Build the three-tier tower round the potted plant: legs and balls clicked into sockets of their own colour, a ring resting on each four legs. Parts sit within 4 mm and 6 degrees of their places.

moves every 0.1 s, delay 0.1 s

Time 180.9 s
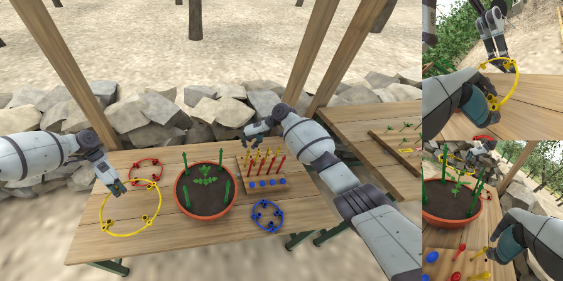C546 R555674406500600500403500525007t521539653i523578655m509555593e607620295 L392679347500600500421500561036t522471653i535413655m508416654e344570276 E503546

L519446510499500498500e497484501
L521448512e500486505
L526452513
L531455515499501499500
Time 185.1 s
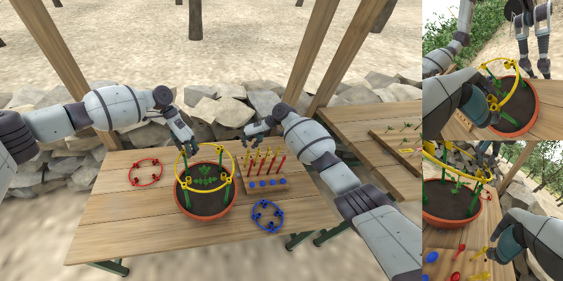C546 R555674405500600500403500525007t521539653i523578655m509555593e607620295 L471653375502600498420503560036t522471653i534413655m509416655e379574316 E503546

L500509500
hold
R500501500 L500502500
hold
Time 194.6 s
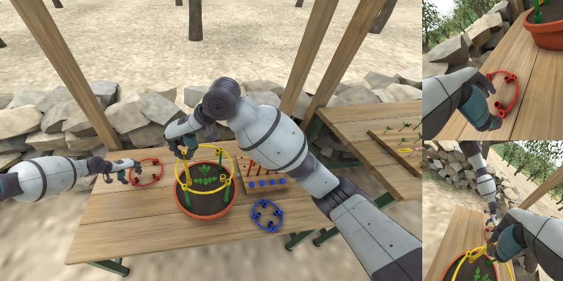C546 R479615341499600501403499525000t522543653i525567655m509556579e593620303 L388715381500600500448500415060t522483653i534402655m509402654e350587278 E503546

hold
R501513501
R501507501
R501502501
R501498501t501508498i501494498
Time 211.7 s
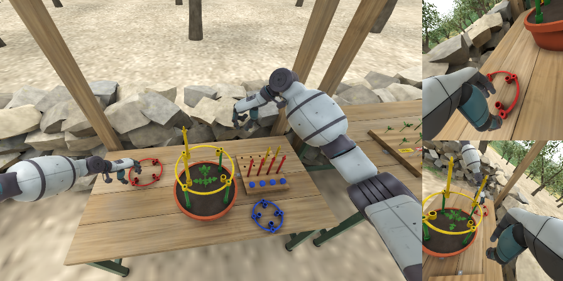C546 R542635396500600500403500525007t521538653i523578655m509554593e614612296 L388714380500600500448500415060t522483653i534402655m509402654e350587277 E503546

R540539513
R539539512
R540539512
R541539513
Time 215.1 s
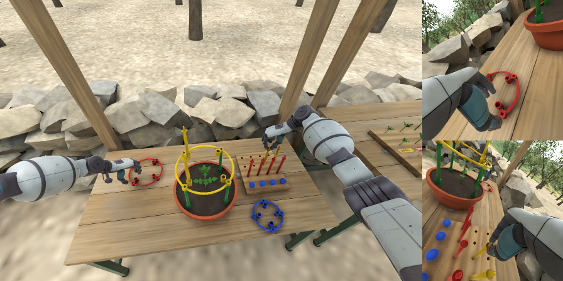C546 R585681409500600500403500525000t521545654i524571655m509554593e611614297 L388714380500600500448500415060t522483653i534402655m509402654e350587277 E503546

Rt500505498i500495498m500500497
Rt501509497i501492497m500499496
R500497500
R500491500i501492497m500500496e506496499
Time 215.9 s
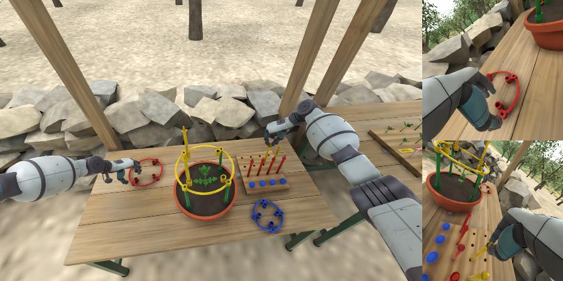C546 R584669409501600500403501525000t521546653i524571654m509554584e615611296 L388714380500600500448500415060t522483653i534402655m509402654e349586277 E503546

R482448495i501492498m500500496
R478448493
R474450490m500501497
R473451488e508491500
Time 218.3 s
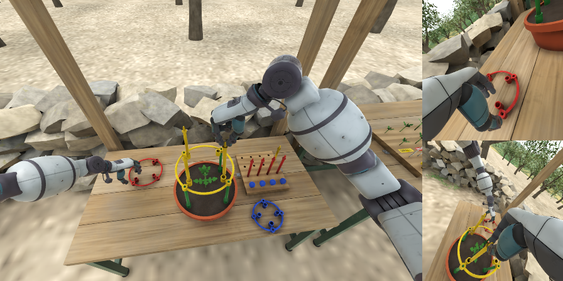C546 R513604345500600500403500525000t521546653i524570655m509556579e619611293 L388714380500600500448500415060t522483653i534402655m509402654e350587277 E503546

hold
R500500500
hold
hold
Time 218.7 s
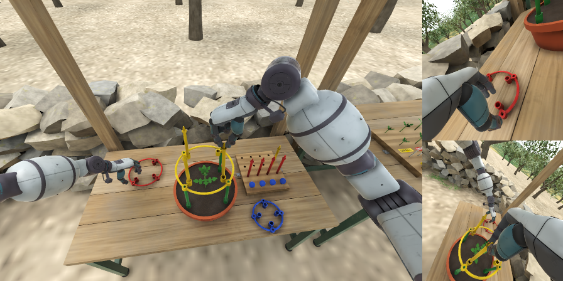C546 R513604345500600500403500525000t521546653i524570655m509556579e619612293 L388714380500600500448500415060t522483653i534402655m509402654e350587277 E503546

hold
hold
R501504500
R501507500
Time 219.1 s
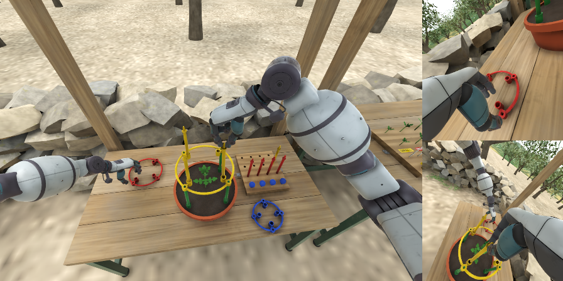C546 R513604345500600500403500525000t521546653i524570655m509556579e619612293 L388714380500600500448500415060t522483653i534402655m509402654e350587277 E503546

R501509500
R500508500
R500508500
R500508500
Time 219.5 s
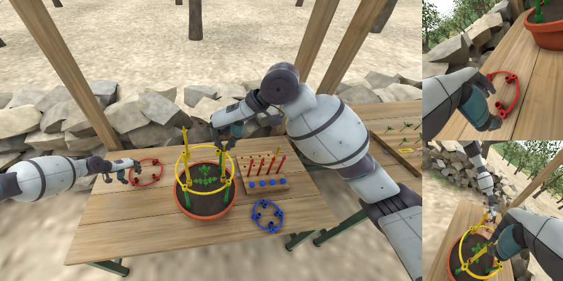C546 R513608345500600500403500525000t521546653i524570655m509556579e619613291 L388714380500600500448500415060t522483653i534402655m509402654e350587277 E503546

R501507500
R501506500
hold
R500501500
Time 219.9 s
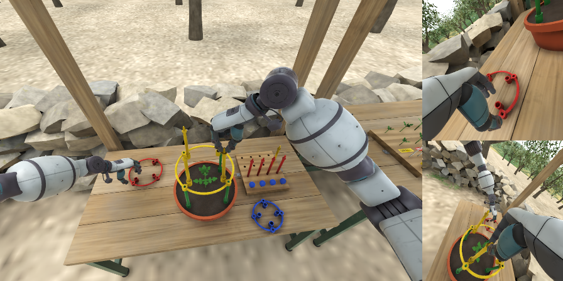C546 R513610345500600500403500525000t521546653i524570655m509556579e620614290 L388714380500600500448500415060t522483653i534402655m509402654e350587277 E503546

hold
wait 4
R502503499
R503506499
R504509499
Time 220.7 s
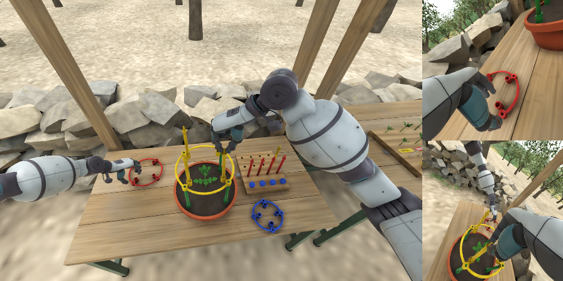C546 R514612344500600500403500525000t521546653i524570655m509556579e620615289 L388715380500600500448500415060t522483653i534402655m509402654e350587277 E503546

R503510500
R502512500
R501515499
R501516500
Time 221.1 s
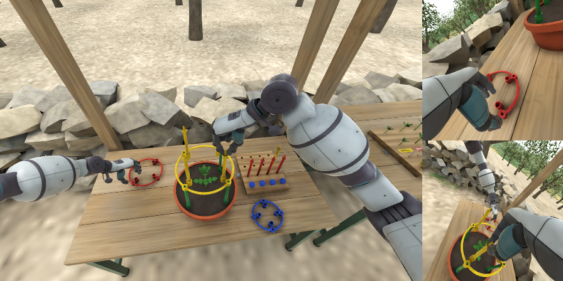C546 R515614345499600501403499525000t521546653i524570654m509556579e621616287 L388714381500600500448500415060t522483653i534402655m509402654e350587278 E503546

R501517500
R501518500
hold
hold
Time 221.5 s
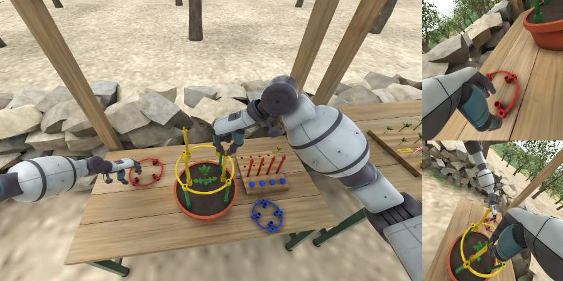C546 R515614345499600501403499525000t521546653i525569654m509556579e622616287 L388715381500600500448500415060t522483653i534402655m509402654e350587278 E503546

hold
R501512500
R501507500
R501502500
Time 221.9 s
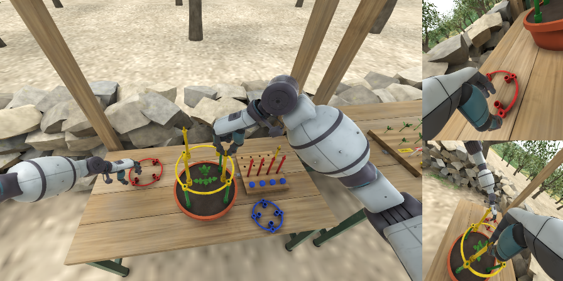C546 R515614345499600500403499525000t521546653i525569654m509556579e621616287 L388715380500600500448500415060t522483653i534402655m509402654e350587277 E503546

R500498500t501507498i501495498
R500498500t500502499i500498499
Rt500499500i500500499
Ri500501500
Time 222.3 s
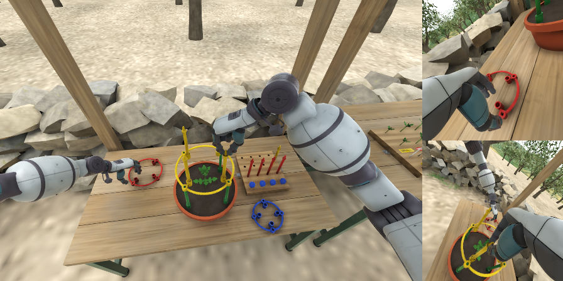C546 R515613344500600500403500525000t521545653i524571654m509556579e621615287 L388714380500600500448500415060t522483653i534402655m509402654e349586277 E503546

Rt500499500
Rt500499500
R500500500t500497500i499502500
Rt500495500i499505500m500499503
Rt501495500i499505500m500497505
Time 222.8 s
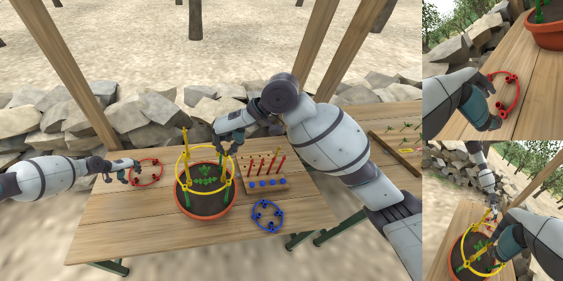C546 R515613344500600500403500525002t520542653i524572654m509556579e621615287 L388714381500600500448500415060t522483653i534402655m509402654e349586277 E503546

Rt501497500m500499509
R500500500i500502501m500500506
R500496500m500500504
R501488500m500500503
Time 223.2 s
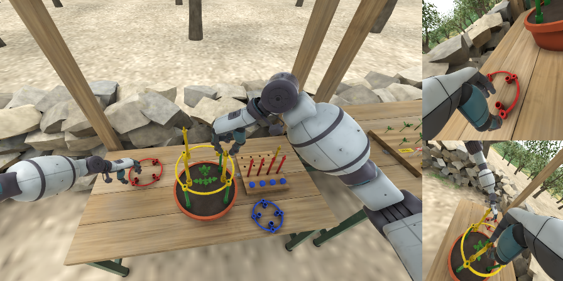C546 R515613344500600500403500525007t521539653i524577655m509554587e621615288 L388714381500600500448500415060t522483653i534402655m509402654e350586277 E503546

R503477502
R507468506m499500503
R516469514m499500503
R526477521m500501503
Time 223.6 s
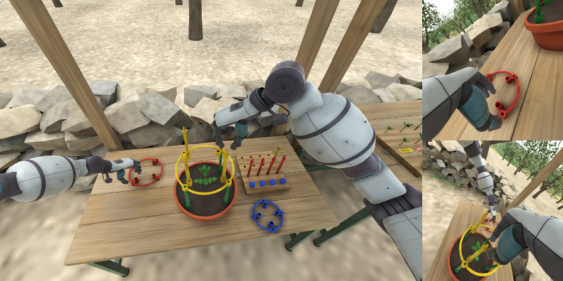C546 R517602346500600500403500525007t521538653i524578655m509553591e622609293 L388714381500600500448500415060t522483653i534402655m509402654e350586277 E503546

R536490528
R541502532
R542513533
R541521533
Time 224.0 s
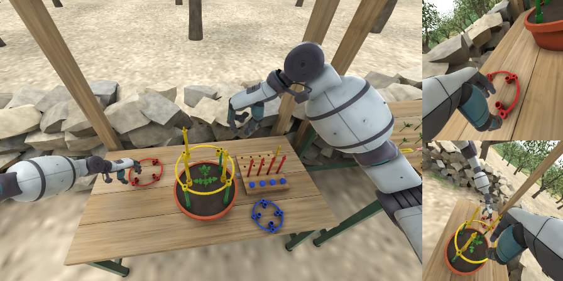C546 R532599357500600500403500525007t521538653i524577655m509554593e628605290 L388714380500600500448500415060t522483653i534402655m509402654e350587277 E503546

R538527531
R537530530
R535534527
R534537526
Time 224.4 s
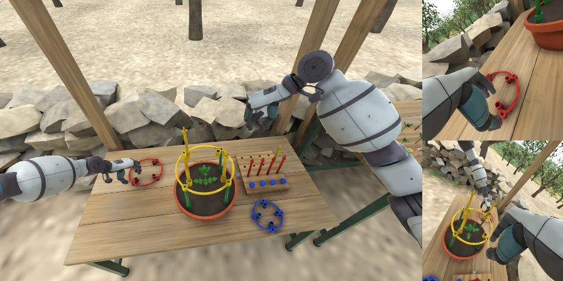C546 R548610370500600499403500525007t521538653i524577655m509555593e631606285 L388714380500600500448500415060t522483653i534402655m509402654e350586277 E503546

R532539526
R531539525
R530541524
R530541524
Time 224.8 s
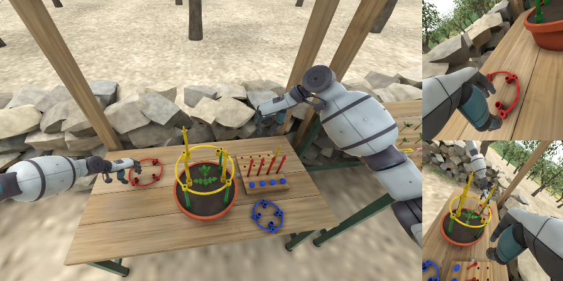C546 R561626380500600499403500525007t521538653i524577655m509555593e632609283 L388714380500600500448500415060t522483653i534402655m509402654e350587277 E503546

R529541524
R529541524
R529542524
R529541524
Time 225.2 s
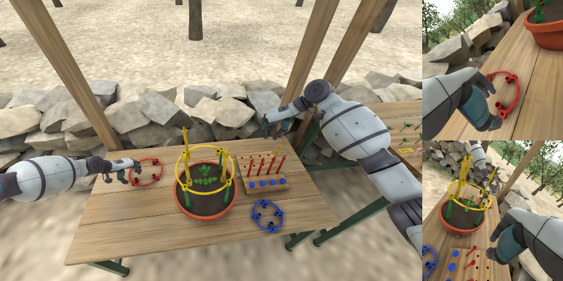C546 R573643390500600499403500525007t521538653i524577655m509555593e629611284 L388714380500600500448500415060t522483653i534402655m509402654e350586277 E503546

R530540525
R531539526
R531538526
R531537526
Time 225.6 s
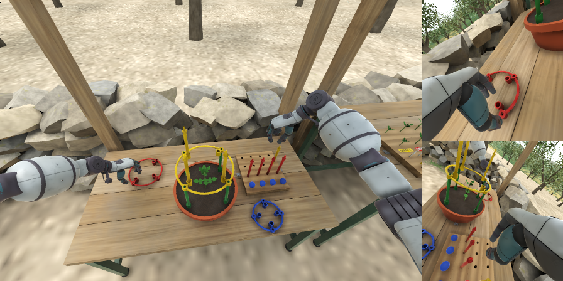C546 R586659400499600499403500525007t521538653i524577655m509555593e623611290 L388714380500600500448500415060t522483653i534402655m509402654e350586277 E503546

R529533525
R525527522
R518518516
R511511510
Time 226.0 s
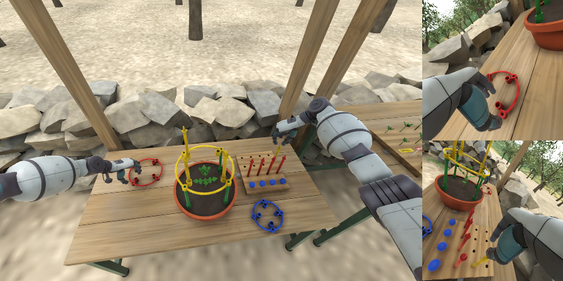C546 R598673409499600499403499525007t521538653i524577655m509555593e616607299 L388714380500600500448500415060t522483653i534402655m509402654e350586277 E503546

R505504505
hold
hold
hold
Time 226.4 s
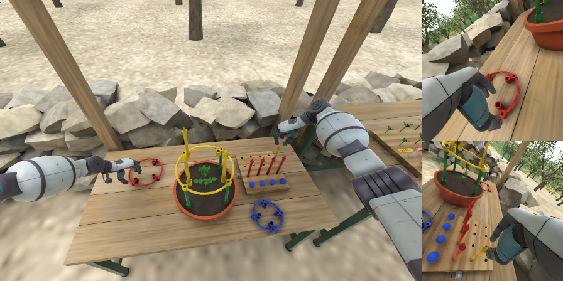C546 R600674411500600499403500525007t521538653i524577655m509555593e615607300 L388714380500600500448500415060t522483653i534402655m509402654e350587277 E503546

hold
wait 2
R500503500
R500508500
R500513500
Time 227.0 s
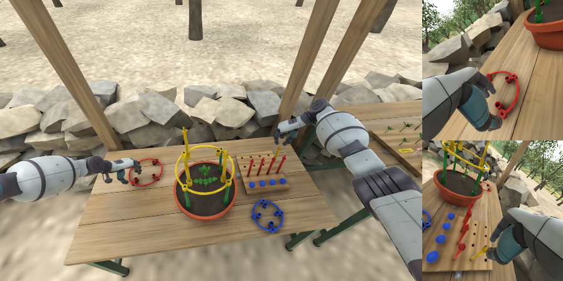C546 R600675411500600500403500525007t521538653i524577655m509555593e614607301 L388714380500600500448500415060t522483653i534402655m509402654e350587277 E503546

R500515501
R500514501
R500510500
R500505500
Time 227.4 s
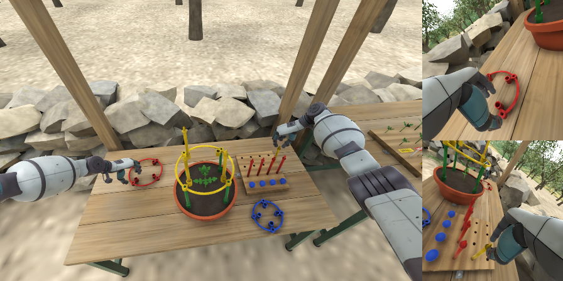C546 R600681411500600499403500525007t521538653i524577655m509555593e612607302 L388714380500600500448500415060t522483653i534402655m509402654e350587277 E503546

hold
R500500500
Rt500501500i500497500
Rt500505500i500494500
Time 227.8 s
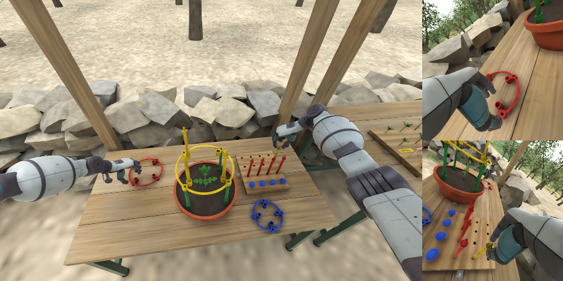C546 R600682411500600500403500525007t521539653i524577655m509555593e611608302 L388714380500600500448500415060t522483653i534402655m509402654e350587277 E503546

Ri500494500
Rt500504500i501493500
Rt500504500i501493500
Rt500504500i501494499
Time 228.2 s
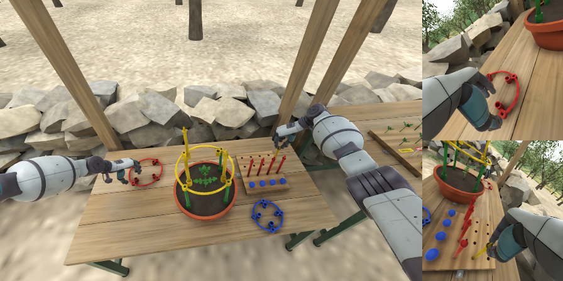C546 R600682411500600500403500525000t521543653i524570656m509555593e611608302 L388714380500600500448500415060t522483653i534402655m509402654e350587277 E503546

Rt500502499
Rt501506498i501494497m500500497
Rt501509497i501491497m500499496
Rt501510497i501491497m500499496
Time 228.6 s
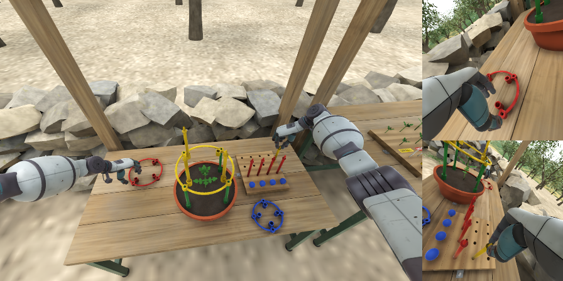C546 R600682411500600500403500525000t521544653i525568655m509554591e611608302 L388714380500600500448500415060t522483653i534402655m509402654e350587277 E503546

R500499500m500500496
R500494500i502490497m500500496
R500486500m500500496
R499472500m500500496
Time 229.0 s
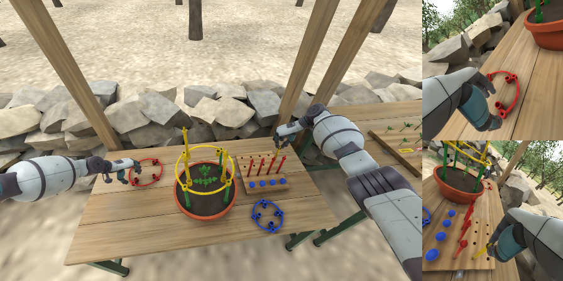C546 R600679411500600500403500525000t521547652i525565654m509554586e613607301 L388714380500600500448500415060t522483653i534402655m509402654e350587277 E503546

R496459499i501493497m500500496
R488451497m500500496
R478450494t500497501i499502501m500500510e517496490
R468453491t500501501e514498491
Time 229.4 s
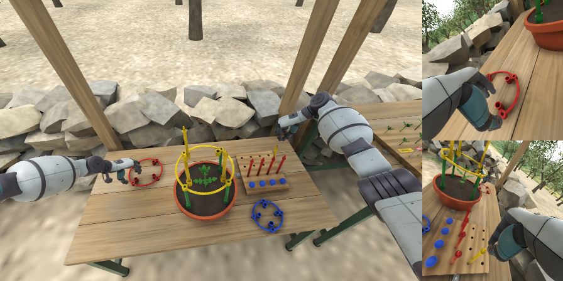C546 R595661410501600500403501525000t521547652i525564654m509554584e619606298 L388714380500600500448500415060t522483653i534402655m509402654e349587277 E503546

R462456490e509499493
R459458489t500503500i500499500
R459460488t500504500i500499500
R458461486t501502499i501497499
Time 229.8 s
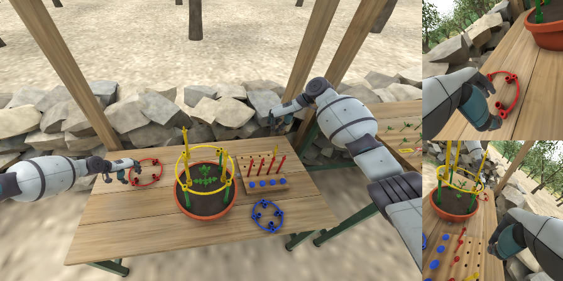C546 R579643406501600500403501525000t521548653i525566655m509554593e622605295 L388714380500600500448500415060t522483653i534402655m509402654e350587277 E503546

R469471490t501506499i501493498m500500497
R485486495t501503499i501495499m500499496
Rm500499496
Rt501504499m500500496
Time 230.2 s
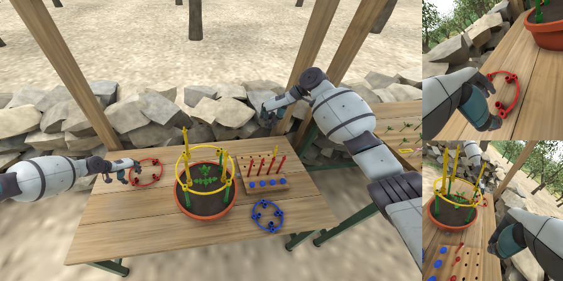C546 R571635403501600500403501525000t521548653i525564655m509553589e622605296 L388715380500600500448500415060t522483653i534402655m509402654e350587277 E503546

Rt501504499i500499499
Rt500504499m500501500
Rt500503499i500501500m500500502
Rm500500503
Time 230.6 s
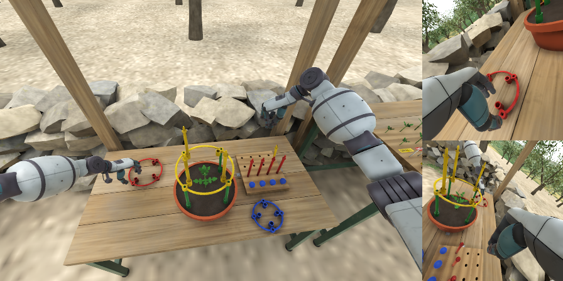C546 R571635403500600500403500525000t521547654i526563654m509554588e622605296 L388714380500600500448500415060t522483653i534402655m509402654e350586277 E503546

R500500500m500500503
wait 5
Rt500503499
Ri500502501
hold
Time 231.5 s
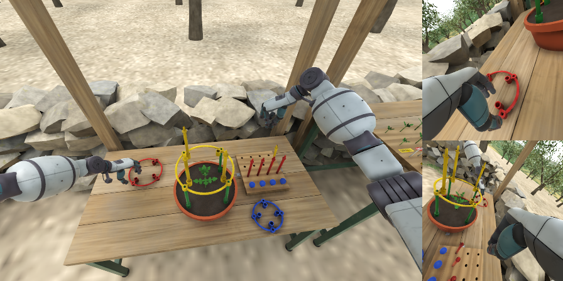C546 R571635403500600500403500525000t521546653i526563655m509554591e622605296 L388714380500600500448500415060t522483653i534402655m509402654e349586277 E503546

hold
Rt500504499i500499500m500500499
R501501500m500500498
R503505501t501501499i500502500m500500499
R507511503t500493500i499509501m500500502
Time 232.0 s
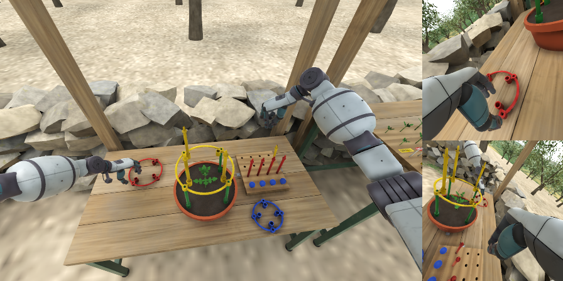C546 R571636403500600500403500525000t521548653i526565655m509554589e622605296 L388714380500600500448500415060t522483653i534402655m509402654e350586277 E503546

R514522505t500489500i498514500m500500503
R520531508m500500503
R526540510
R529544512
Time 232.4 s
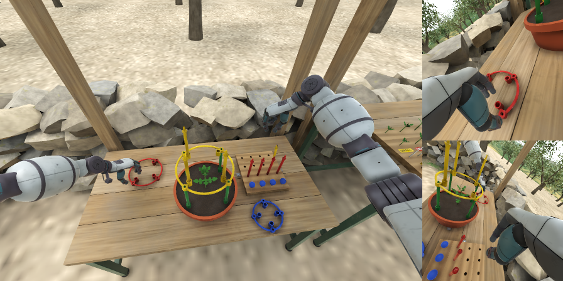C546 R579648406500600499403500525008t521538653i524579655m509554593e620607295 L388714380500600500448500415060t522483653i534402655m509402654e350586277 E503546

R530547512
R530546511i500499499
R528542510t501501500
R524536509i500499500
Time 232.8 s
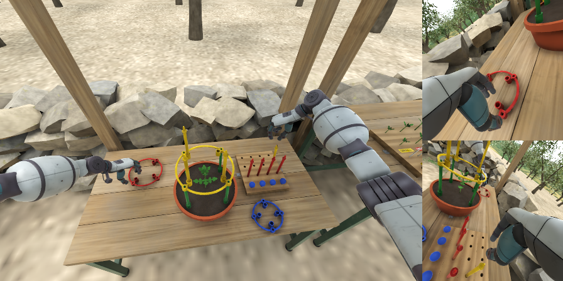C546 R591666410499600499403500525008t521537653i524578654m509554593e616608298 L388714380500600500448500415060t522483653i534402655m509402654e349586277 E503546

R517526507t500501500
R510516504
R505507502
hold
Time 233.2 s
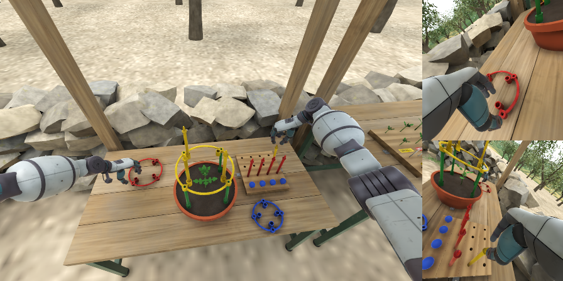C546 R596674412500600499403500525008t521538653i524578655m509554593e613607301 L388714380500600500448500415060t522483653i534402655m509402654e350586277 E503546

hold
hold
hold
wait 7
R500503501
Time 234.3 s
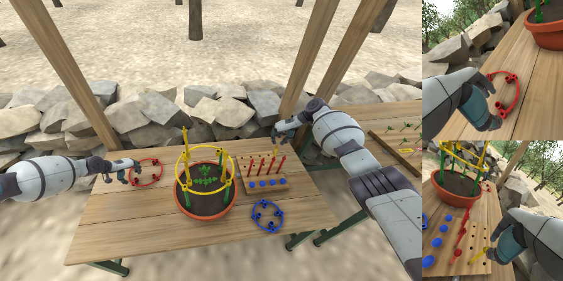C546 R596674412500600500403500525008t521538653i524578655m509554593e613607301 L388714380500600500448500415060t522483653i534402655m509402654e350586277 E503546

R500507501
R500513501
R500516501
R500514501
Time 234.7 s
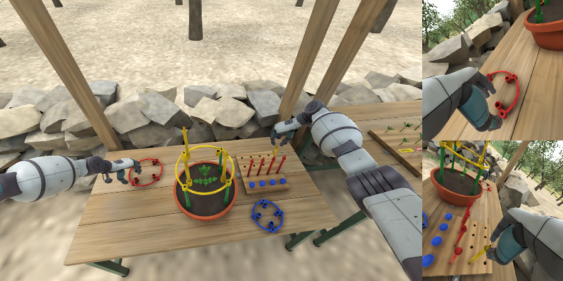C546 R596679413500600499403500525007t521538653i524578655m509554593e610608302 L388714380500600500448500415060t522483653i534402655m509402654e350586277 E503546

R500509500501500500500
R500505500
hold
hold
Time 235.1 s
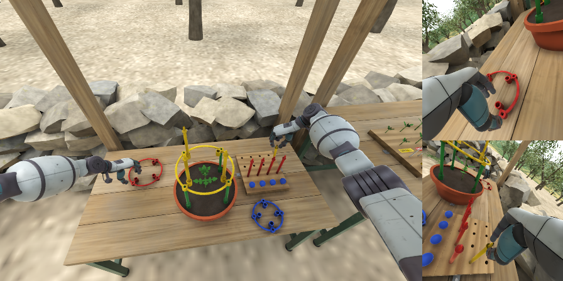C546 R596682413500600500403500525007t521538653i524578655m509554593e609608303 L388714380500600500448500415060t522483653i534402655m509402654e349586277 E503546

Ri500498500
Rt500504500i500495500
Ri500495500
Ri500494500
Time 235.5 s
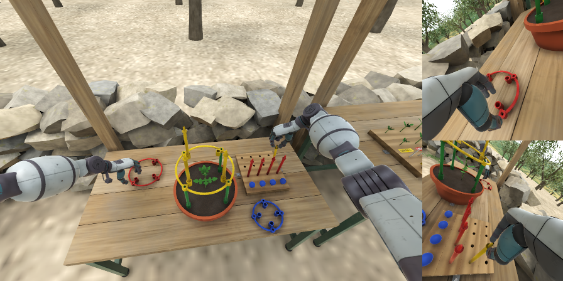C546 R596682413500600500403500525003t521541653i524574655m509554593e609608303 L388714380500600500448500415060t522483653i534402655m509402654e350586277 E503546

Rt500503500i501494500
Rt500503500i501494500
Rt500503501i501494500
Rt500501500i500497499
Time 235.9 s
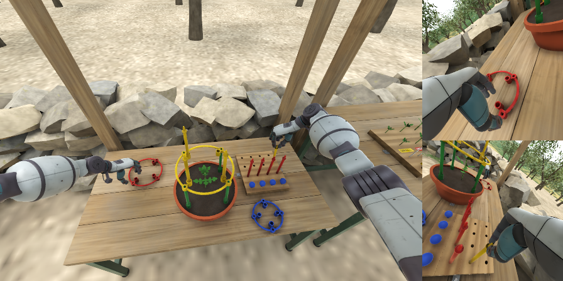C546 R596682413500600500403500525000t521543654i525569656m509554593e610608303 L388714380500600500448500415060t522483653i534402655m509402654e350586277 E503546

Rt501505498i501494497m500500498
Rt501509496i501491496m500499496
R500499500
R500493500t501509497m500500496
